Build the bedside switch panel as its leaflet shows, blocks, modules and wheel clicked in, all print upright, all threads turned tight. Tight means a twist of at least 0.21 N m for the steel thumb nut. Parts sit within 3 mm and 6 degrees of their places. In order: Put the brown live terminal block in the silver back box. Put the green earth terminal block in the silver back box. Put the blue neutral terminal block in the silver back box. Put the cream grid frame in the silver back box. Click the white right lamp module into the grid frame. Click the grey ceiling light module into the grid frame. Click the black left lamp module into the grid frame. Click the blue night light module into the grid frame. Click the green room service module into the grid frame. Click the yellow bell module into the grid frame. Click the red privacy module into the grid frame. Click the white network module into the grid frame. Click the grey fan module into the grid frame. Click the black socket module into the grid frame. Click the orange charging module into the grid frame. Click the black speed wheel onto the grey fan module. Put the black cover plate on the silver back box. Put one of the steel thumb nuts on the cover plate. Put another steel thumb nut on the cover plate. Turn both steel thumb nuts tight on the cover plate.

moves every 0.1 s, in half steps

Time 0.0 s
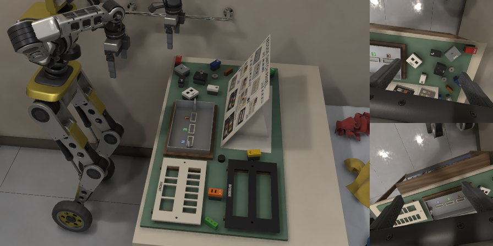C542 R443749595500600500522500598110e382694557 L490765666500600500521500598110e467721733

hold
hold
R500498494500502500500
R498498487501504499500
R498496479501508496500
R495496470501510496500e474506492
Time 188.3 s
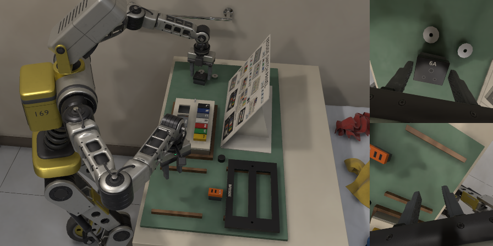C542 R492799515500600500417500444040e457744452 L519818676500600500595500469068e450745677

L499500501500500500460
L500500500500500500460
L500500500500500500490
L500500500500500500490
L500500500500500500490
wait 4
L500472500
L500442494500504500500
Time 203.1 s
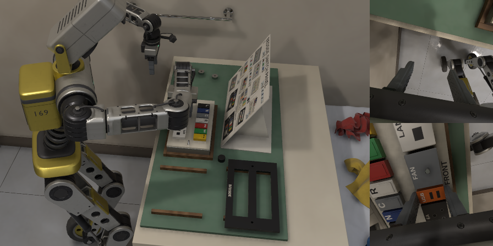C542 R500813605500600500401500511046e495749534 L468799663500600500490500401065e406736699

R500536500
R500534500
R500524500 L503502503500500500500
R500512500
R500502500
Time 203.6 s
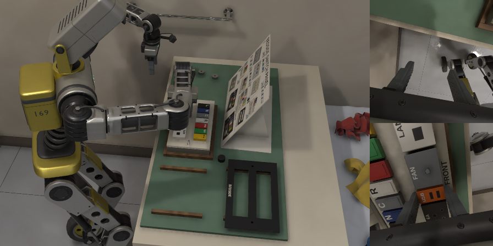C542 R500813605500600500401500511046e495750534 L468799663500600500490500401065e406737699

R500496500
R500494500
hold
L500500500
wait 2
R500500500
R500502500500500500510
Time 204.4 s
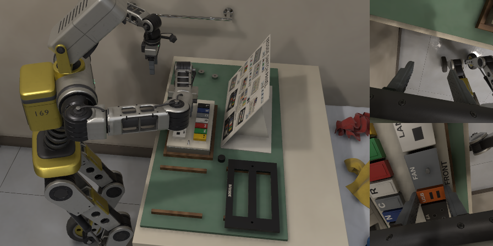C542 R500813605499600500401499511046e495750534 L469799664500600500490500401065e406736699

hold
R500500500500500500500
hold
hold
R500502500
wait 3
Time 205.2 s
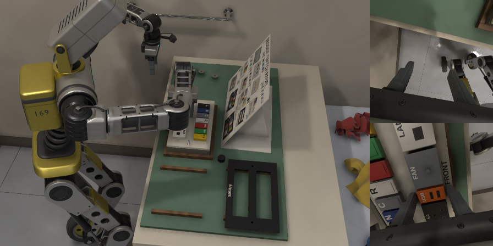C542 R500813605500600500401500511056e495750534 L468799664500600500490500401065e406736699

R504476496500502500500
R511454486500508500483
R531458457500526500500
R551472427500546500500
R560484419500560500500e508484426
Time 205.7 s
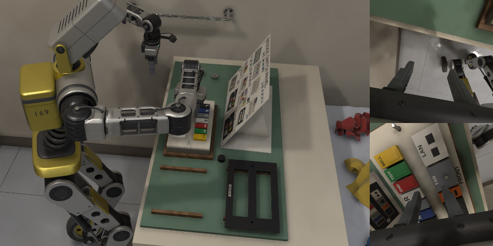C542 R509804594500600500407500536039e496746525 L469799663500600500490500401065e406736699

R557492422500568500500
R554498427500572500500
R551502430500572500500
R551502430500570500500
R551502427499570501500
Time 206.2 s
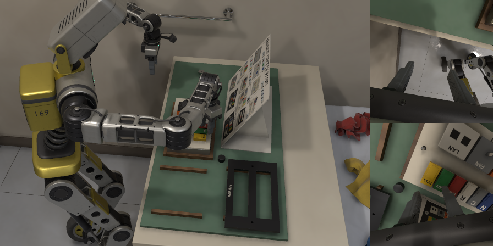C542 R522804576500600500444500583039e496745508 L469799664500600500490500401065e406737699

R556506423499570501500e494496458
R557510422499564499500
R550516434499546499500
R535524453500528500500
R518524476500512500500
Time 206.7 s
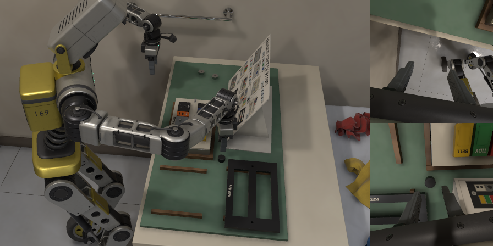C542 R536808557500600500493500600039e494746499 L469799664500600500490500401065e406737699

R506518491
hold
R499502501
hold
hold
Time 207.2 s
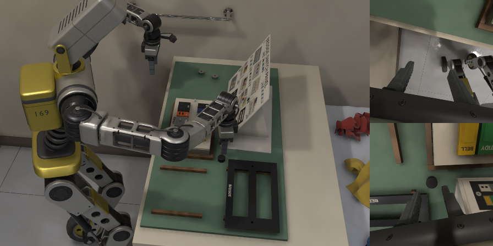C542 R537810556500600500493500600039e494748499 L468799664500600500490500401065e406737699

R499518501501502499500
R500536503
R500542500
R500536500
R500530500
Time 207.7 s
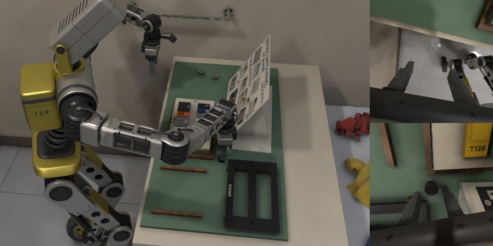C542 R536819557500600500494500600039e494752499 L468799664500600500490500401065e406737699

R500528500
R500524500
R500518500
R500508500
R500502500
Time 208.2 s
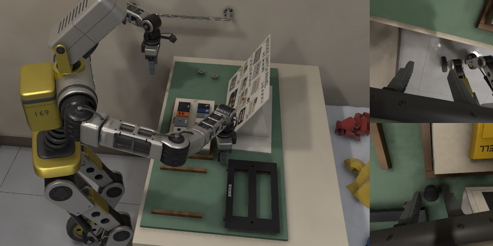C542 R536824557500600500494500600039e494754500 L469799664500600500490500401065e406737699

R500500500500500500460
hold
hold
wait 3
R500472500e501476496
R497440503e503464494
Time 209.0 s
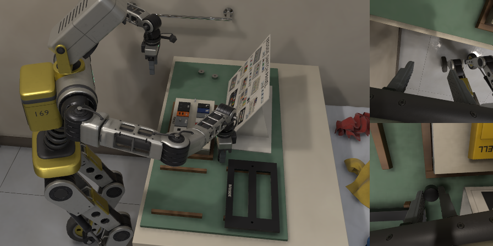C542 R536821557500600500494500600026e494752500 L469799663500600500490500401065e406737699

R485412516
R468404533
R444420554
R425446574
R415472584e509478545
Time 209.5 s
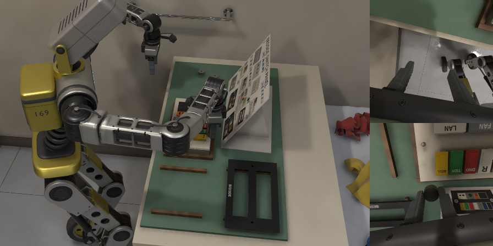C542 R525800568500600500494500600026e495743502 L468799664500600500490500401065e406737699

R412488587e509488554
R411498586e508498561
R413502583e505500564
R429506570
R450508552
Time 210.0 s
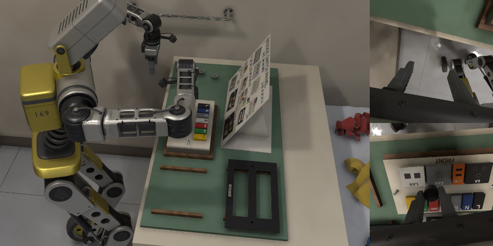C542 R501799591500600500494500600026e497741519 L468799664500600500490500401065e406737699

R473512527
R492514509
hold
R500504500
hold
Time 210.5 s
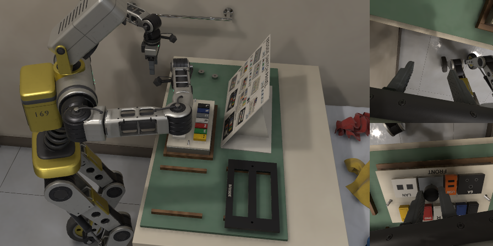C542 R498802594500600500494500600026e497743522 L469799663500600500490500401065e406737699

hold
R501510499499498501500
R501520499
R503520500
R503516500
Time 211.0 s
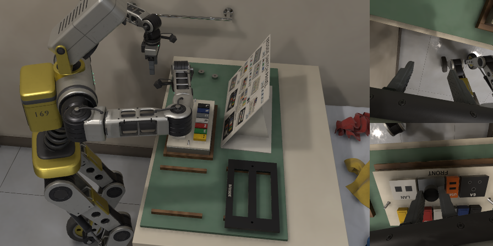C542 R498804594499600500493500600026e497745522 L469799664500600500490500401065e406737699

R500514500
R499512499
R500510500
R501510499
hold
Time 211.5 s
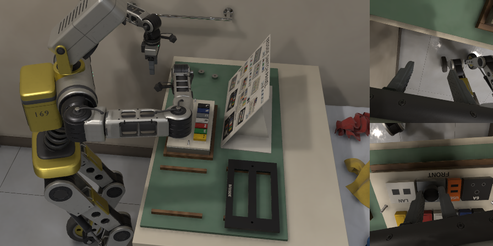C542 R498808594499600500493500600026e497747522 L468799664500600500490500401065e406737699

hold
hold
R500510500
R500522500
R500530500
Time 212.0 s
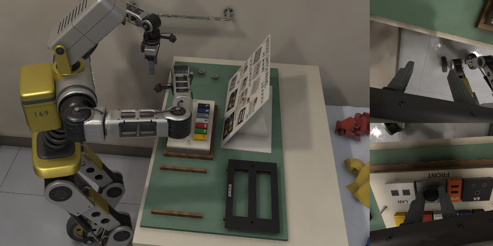C542 R498809594500600500493500600026e497747522 L468799663500600500490500401065e406737699

R500538500
R501538499
R501536499
R501526499
R501514499
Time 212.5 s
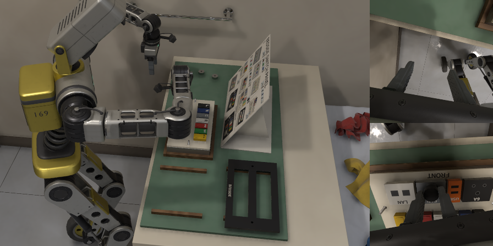C542 R498809594500600500493500600026e497747522 L468799663500600500490500401065e406737699

R501504499
R501498499e500492503
Re500490503
R500496500
hold
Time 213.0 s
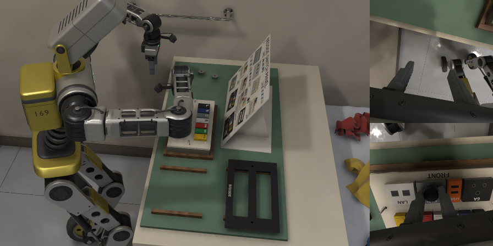C542 R498809594500600500493500600026e497746522 L469799664500600500490500401065e406737699

hold
R500500500499500499500
R500502500499500499510
hold
hold
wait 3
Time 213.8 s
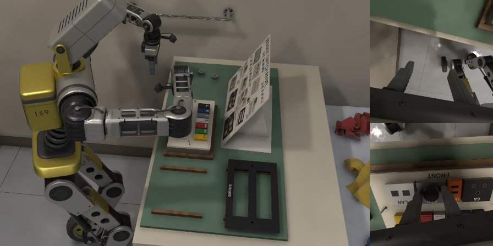C542 R498809594500600500493500600036e497746522 L468799664500600500490500401065e406736699

R501472499
R507446490500498500500
R533448457500488500500
R560464422500476500500
R572480403500464500500
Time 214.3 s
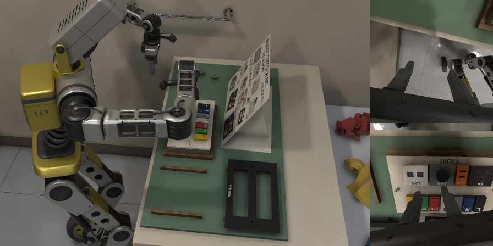C542 R503799588500600500486501599036e497742513 L468799664500600500490500401065e406736699

R575492400499456501500e489494422
R577498399499448501500e485494427
R578500400500442500500
R578500400500440500500
R577500399500438500500
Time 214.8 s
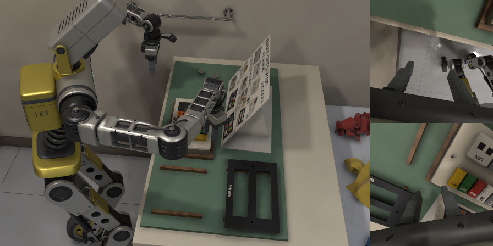C542 R527798557500600500438500579036e493742494 L468799663500600500490500401065e406737699

R577500399500438500500
R577502399499438499500
R577504402499440499500e493496485
R577506402500444500500
R575516403500452500500
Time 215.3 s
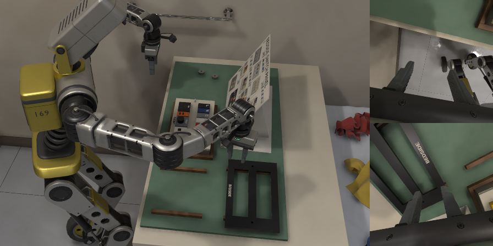C542 R549798529499600500406499534036e490743487 L468799664500600500490500401065e406737699

R570530409499460499500
R552544436499472499500
R531552463499482499500
R514540486500490497500
R504522496
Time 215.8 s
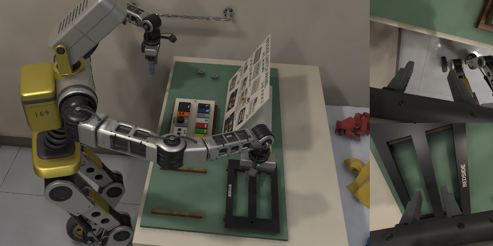C542 R560809513500600500401500511036e492748492 L469799664500600500490500401065e406737699

R500510500
hold
hold
hold
R501518504
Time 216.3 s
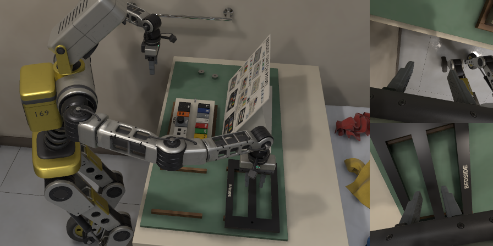C542 R561810513500600500401500511036e492749491 L468799664500600500490500401065e406737699

R500536506
R500540506
R500534503
R500526500
R499520499
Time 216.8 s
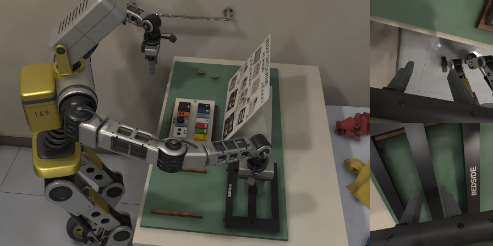C542 R560820514500600500401500511036e492754493 L469799664500600500490500401065e406737699

R500510500
hold
hold
R500500500499500501464
hold
hold
